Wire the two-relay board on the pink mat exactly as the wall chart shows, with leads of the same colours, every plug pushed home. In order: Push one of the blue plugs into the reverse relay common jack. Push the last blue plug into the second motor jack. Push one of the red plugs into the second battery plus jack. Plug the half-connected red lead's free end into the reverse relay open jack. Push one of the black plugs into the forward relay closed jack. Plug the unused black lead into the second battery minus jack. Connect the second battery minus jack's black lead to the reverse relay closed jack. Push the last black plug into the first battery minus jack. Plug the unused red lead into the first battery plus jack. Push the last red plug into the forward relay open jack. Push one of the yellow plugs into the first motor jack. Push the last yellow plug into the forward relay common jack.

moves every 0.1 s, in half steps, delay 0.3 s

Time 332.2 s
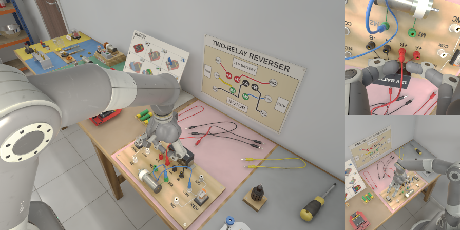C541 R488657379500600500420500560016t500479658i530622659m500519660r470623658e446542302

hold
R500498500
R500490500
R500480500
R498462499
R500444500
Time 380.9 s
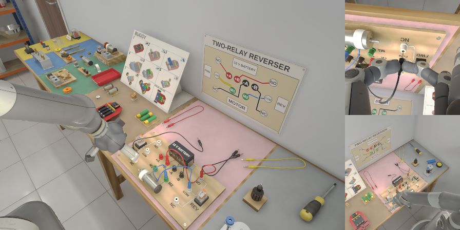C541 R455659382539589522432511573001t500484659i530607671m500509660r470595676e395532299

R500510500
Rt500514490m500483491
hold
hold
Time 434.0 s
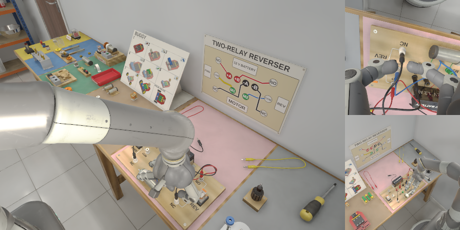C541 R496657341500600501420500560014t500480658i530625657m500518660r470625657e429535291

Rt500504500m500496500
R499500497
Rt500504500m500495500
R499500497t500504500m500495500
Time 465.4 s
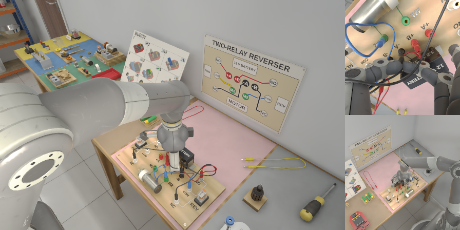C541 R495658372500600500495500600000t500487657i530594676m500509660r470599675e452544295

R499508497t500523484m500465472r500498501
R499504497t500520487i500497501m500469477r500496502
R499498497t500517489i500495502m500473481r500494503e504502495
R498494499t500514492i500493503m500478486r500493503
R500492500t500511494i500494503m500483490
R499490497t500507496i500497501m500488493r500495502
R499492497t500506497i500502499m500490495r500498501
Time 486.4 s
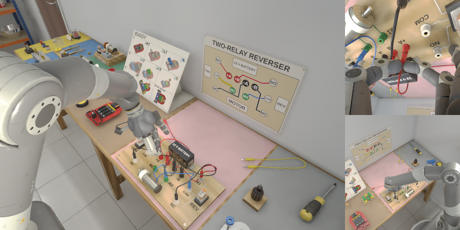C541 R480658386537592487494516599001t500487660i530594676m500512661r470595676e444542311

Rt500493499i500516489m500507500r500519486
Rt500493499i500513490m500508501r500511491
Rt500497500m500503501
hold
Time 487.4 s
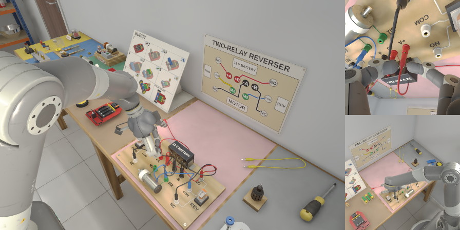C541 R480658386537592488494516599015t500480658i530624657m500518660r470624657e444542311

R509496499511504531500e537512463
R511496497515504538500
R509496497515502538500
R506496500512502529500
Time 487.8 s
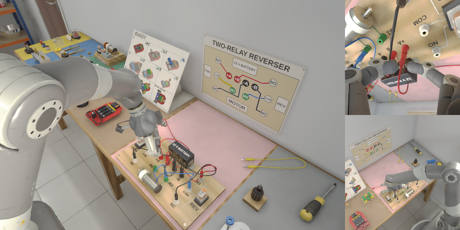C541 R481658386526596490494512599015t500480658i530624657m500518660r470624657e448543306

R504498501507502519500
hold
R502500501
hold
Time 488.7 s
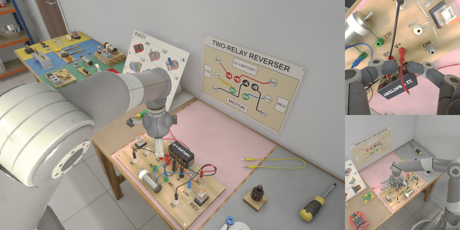C541 R482657386500600500495500600014t500480658i530624657m500518660r470624657e456548299

Rt500504500m500495500
Rt500504500m500495500
Rt500504500m500494500
Rt500504499m500494499
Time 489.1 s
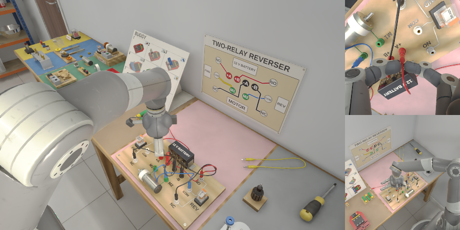C541 R482656386500600500495500600002t500486658i530624657m500512660r470624657e456547299

Rt500503498m500494497
Rt500504497i500498501m500493496r500498501
Ri500498502r500498502
R498504499i500497502r500497502
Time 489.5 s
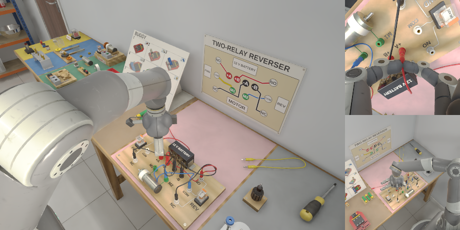C541 R482656386500600500495500600000t500488659i530624657m500510661r470624657e456547299

R498508499i500496503r500496503
R498516499
R500522500i500498502r500498502
R500524500
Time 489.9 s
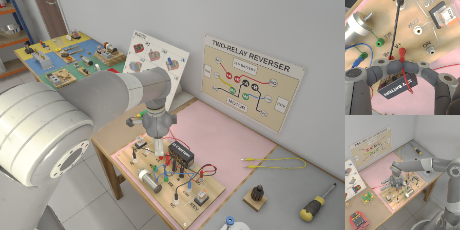C541 R482657386500600500495500600000t500488658i530621660m500509661r470621660e456547299

R500522500
hold
R500514500
R500508500
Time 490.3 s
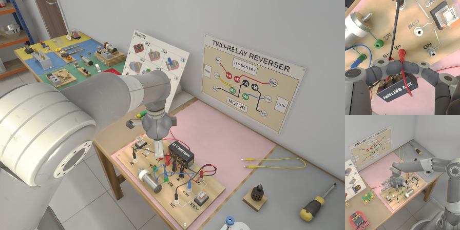C541 R482659386500600500495500600000t500488657i530619662m500509659r470619662e457548300

R500504500t500505499i500499500m500491497r500499501
Rt500504500m500494499
Rr500501499
Rr500502498
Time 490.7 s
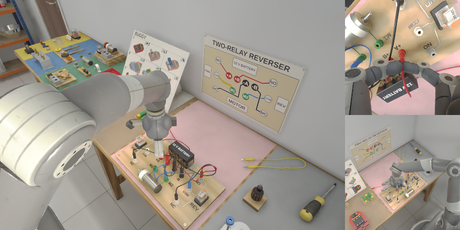C541 R482658386500600500495500600000t500488657i530618663m500509659r470618662e457548300

hold
R500506500r500499500
R500502500
R500496500i500499501r500498502
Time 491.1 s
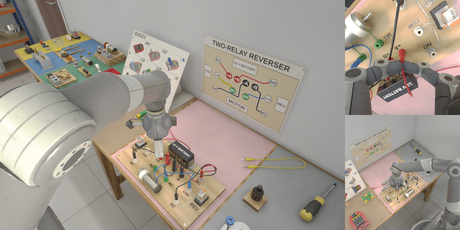C541 R482658386500600500495500600000t500488657i530617663m500509660r470619662e457548300

R500494500r500498502
R500494500i500497502m500493497r500497503
R500494500t500503498i500495504m500494497r500495503
Ri500494504r500496503
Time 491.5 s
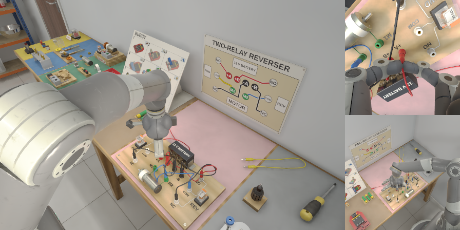C541 R482658386500600500495500600000t500488658i530617663m500509661r470618663e456548300

Ri500494504r500497502
Ri500494504r500495503
Rr500496503
Ri500497502r500496503
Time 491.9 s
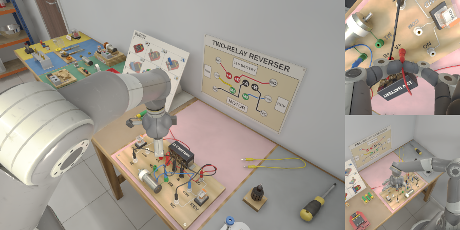C541 R482657386500600500495500600000t500488659i530611667m500510661r470613666e456547300

R500494500i500498501r500497502
Rr500499500
hold
Rr500499500
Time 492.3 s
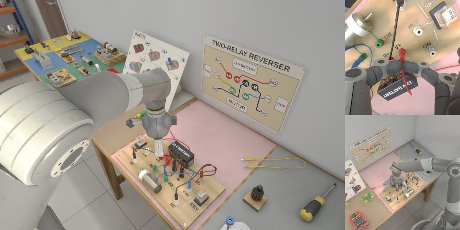C541 R482657386500600500495500600000t500488659i530606670m500510661r470608670e456547300

Rr500498501
hold
Rt500501498i500503498m500497497r500503498
Rt500496499i500511493m500504498r500511493
Rt500491499i500517488m500509499r500517488
Rt500491499i500515489m500510499r500514490
Rm500507500r500508493
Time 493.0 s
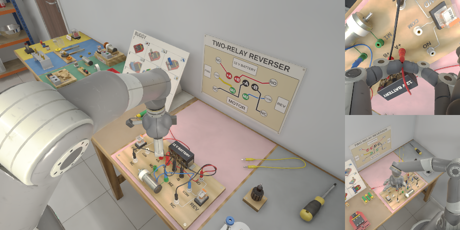C541 R482657386500600500495500600000t500487659i530607670m500510661r470608669e456547300

Rt500497500r500503497
Rr500503498
Ri500501499r500503497
Rr500503497
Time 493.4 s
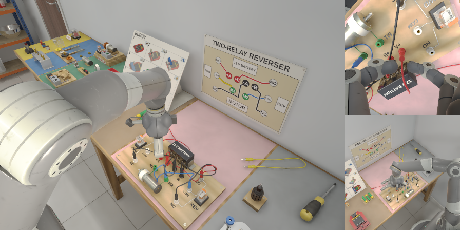C541 R482656386500600500495500600018t500478658i530624658m500520660r470622659e456547299

R498498499
R498494499
R500490500
R500474500
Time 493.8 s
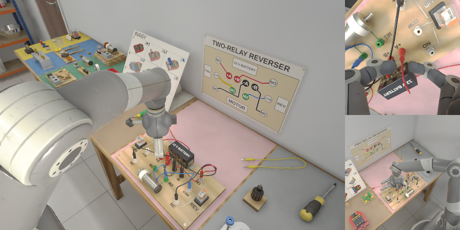C541 R482657386500600500495500600019t500477658i530625657m500520660r470624657e456547299

R500456500e485490489
R500438500e479486487
R502426501e472482489
R500424500
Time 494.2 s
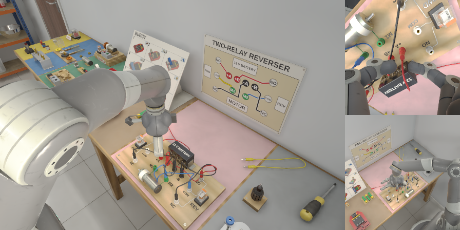C541 R481651386500600500495500600019t500477658i530625657m500520660r470625657e453545298

R500428500
R500446500
R500464500
R500482500
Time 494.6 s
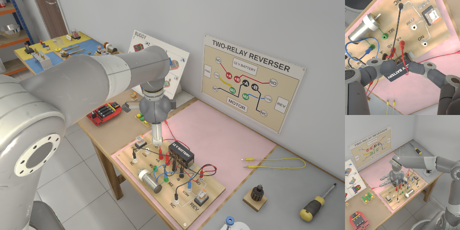C541 R482636386500600500495500600019t500477658i530625657m500520660r470625657e447542296

hold
R500500500
hold
hold
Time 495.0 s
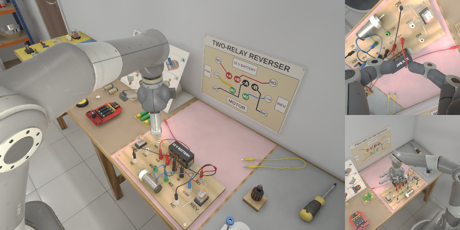C541 R481629386500600500495500600019t500477658i530625657m500520660r470625657e445541296

hold
hold
R502502501
hold
R500502500
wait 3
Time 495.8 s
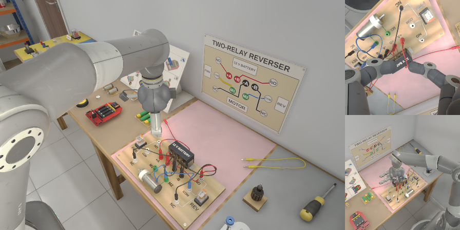C541 R482630386500600500495500600019t500477658i530625657m500520660r470625657e445541296

hold
R501502503500502500500
R502504507501504503500
R503504509501506503500
R503506511501508503500e505504512
R502508515501510503500e503504518
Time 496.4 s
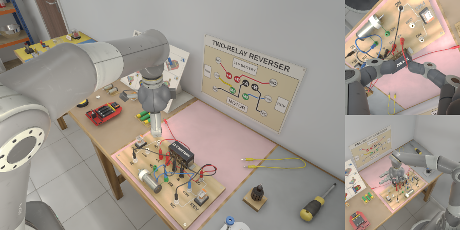C541 R482630387499600500496500600019t500477658i530625657m500520660r470625657e446541297

R505510518501512504500e505504518
R507512519501514504500e508506521
R506512521501514504500e507506523
R505514523501516504500e507506525
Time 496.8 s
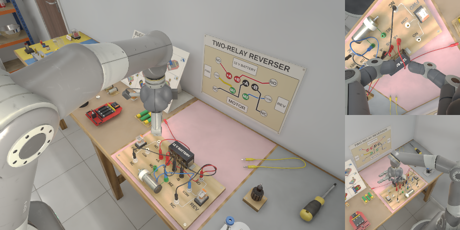C541 R483632390497600501504499600019t500477658i530625657m500520660r470625657e447542300

R504514526501518504500e506508527
R506516527501518504500e505508531
R507518530499520502500e502508532
R507518530499520502500e501510536
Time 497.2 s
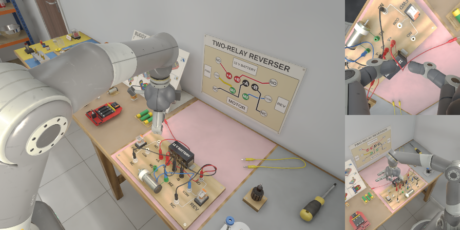C541 R484635395493600501516500599019t500477658i530625657m500520660r470625657e449544306

R507518532499520502500e499510535
R506518533499520502500e499510537
R506518533500522500500e496510539
R506518533498522499500e492508539
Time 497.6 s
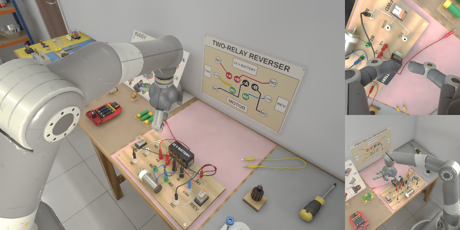C541 R486640402491600502533501594019t500477658i530625657m500520660r470625657e450546314

R504516533498520499500e491508541
R506516535499520497500e487510540
R506514535499520496500e486510538
R504510535499518496500e484508537
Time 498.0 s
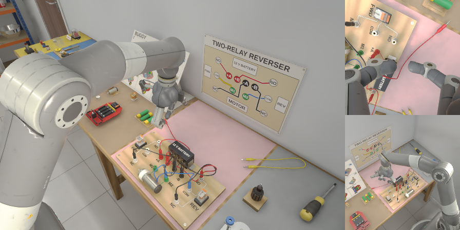C541 R487644410491600501548503587019t500477658i530625657m500520660r470625657e449549323

R502508532499518496500e482508536
R502508532500518494500e481508534
R503506530500516494500e480508531
R501502530502514494500e480506529
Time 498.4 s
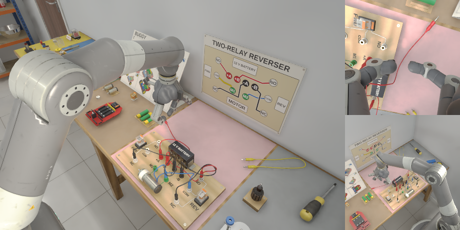C541 R488646418494600501561502579019t500477658i530625657m500520660r470625657e446551332

R500500527502514494500e480506525
R500500525502512494500e482506524
R499500525502510494500e483506522
R500498521502508494500e483504520
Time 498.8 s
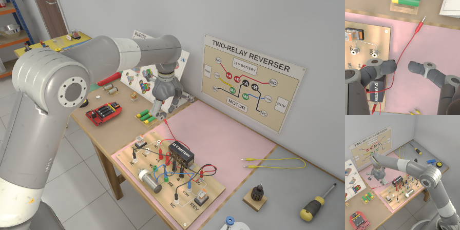C541 R488646423498600502569500573019t500477658i530625657m500520660r470625657e441553339

R498496518501508496500e486504517
R498496514501506496500e489502513
R499498510501504496500e491502510
R500498508e494502506
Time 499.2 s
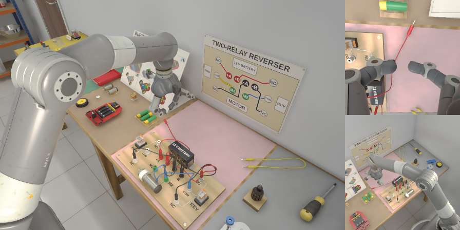C541 R488646428502600503574497568019t500477658i530625657m500520660r470625657e438554343

R499498504500502500500
R500500500
hold
hold
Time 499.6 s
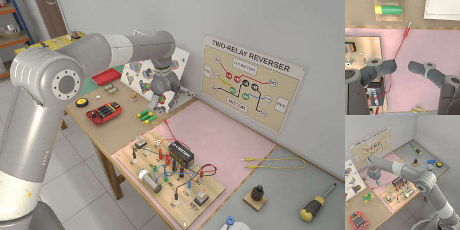C541 R488646430504600503575495566019t500477658i530625657m500520660r470625657e437555345

R498512508501504498500
R495528515503510497500
R492548525504516495500
R491558529504522495500
R492550525504518495500
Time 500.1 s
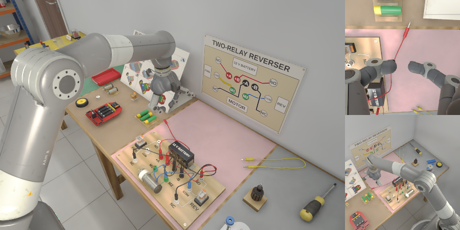C541 R488648431504600503577494564019t500477658i530625657m500520660r470625657e436555346

R494534519503512497500
R498514508
R499504502
hold
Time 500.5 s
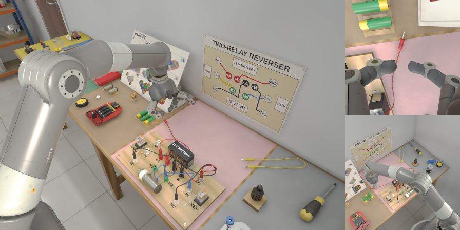C541 R486659437508600505584490553019t500477658i530625657m500520660r470625657e435559351

hold
R500512500
R501524498
R501540498
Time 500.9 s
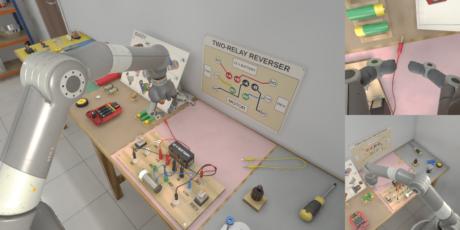C541 R486660438509599505585490551019t500477658i530625657m500520660r470625657e435559351

R500550500
R500548500
R500538500
R500524500
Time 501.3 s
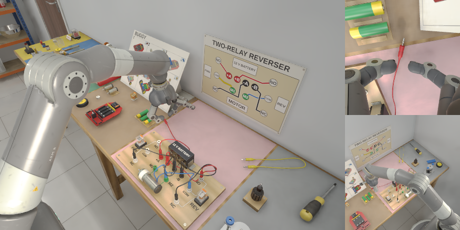C541 R486668437509600505585490551019t500477658i530625657m500520660r470625657e436562353

R500512500
R500506500
hold
hold
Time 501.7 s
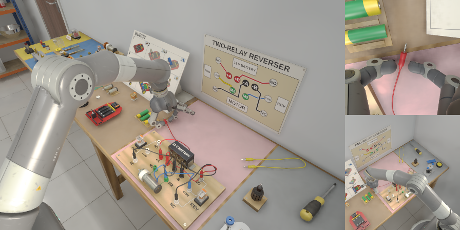C541 R486674437509599505585490551019t500478657i530625657m500520660r470625657e437563355

Rt500503501m500496500
Rt500504501m500495500
Rm500495500
Rt500504501m500495500
Rm500495500
Rt500503500m500495500
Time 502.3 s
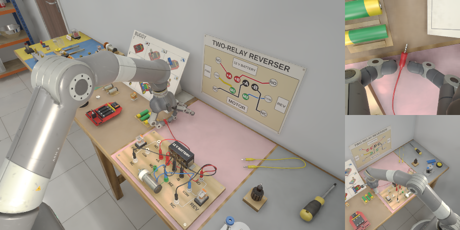C541 R485674437508600505585490551013t500480657i530625657m500516660r470625657e437563355

Rt500504500m500495500
Rt500501500m500495500
Ri500499501m500498498r500499501
Rt500502499i500494505m500497497r500494505
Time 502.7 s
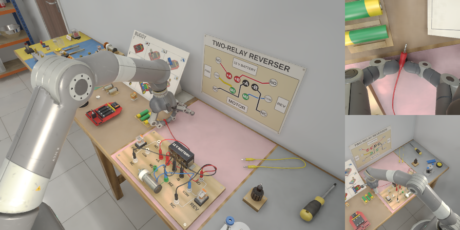C541 R485674437508600505585490551005t500483658i530625657m500511660r470625657e437563355

R503504499i500493506r500493506
R503498499t500504499i500492506m500496498r500492506
R503490499t500503499i500492506r500492506
R502472501i500492505r500492506
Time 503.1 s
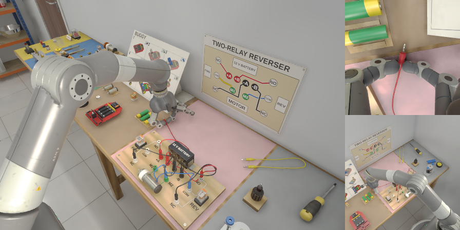C541 R485674437508600505585490551003t500483657i530620661m500509659r470620661e437563355

R503452499t500503499i500492505m500495498r500492505
R507432492498492499500i500492505m500494497r500492505
R515420480496482499500t500504498i500493504m500493497r500492505
R527422467493466496500t500505498i500493504m500492496r500492505
